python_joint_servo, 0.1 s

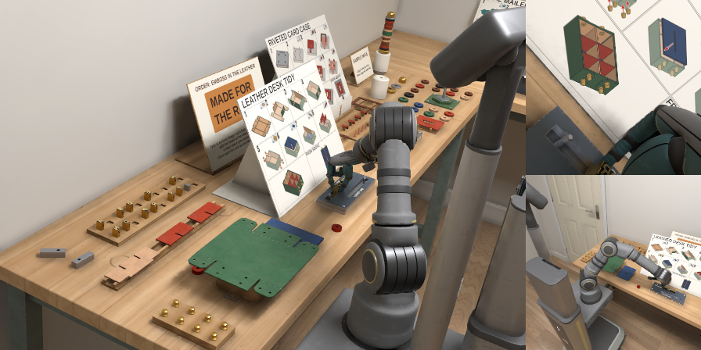R joints 45 26 -26 97 58 54 -100, 335 -393 34, 1 -7 -100, 100 -4 1, 4, tips 13 27 104, 13 49 106, 6 38 53. Torso joints 403. Base. Camera -196 1185 887, 38 -80 -46, -87 -48 12
arm.servo_j([0.792, 0.457, -0.456, 1.685, 1.011, 0.937, -1.747])
arm.gripper.move(0.004)
arm.move_thumb(0.013, 0.027, 0.104)
arm.move_index(0.013, 0.049, 0.106)
arm.move_middle(0.006, 0.038, 0.053)
torso.move(0.403)
base.move(0.000, 0.000, 0.000)

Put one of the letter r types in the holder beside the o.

arm.servo_j([0.790, 0.453, -0.457, 1.688, 1.009, 0.937, -1.745])
arm.gripper.move(0.006)
arm.move_thumb(0.013, 0.025, 0.104)
arm.move_index(0.013, 0.050, 0.106)
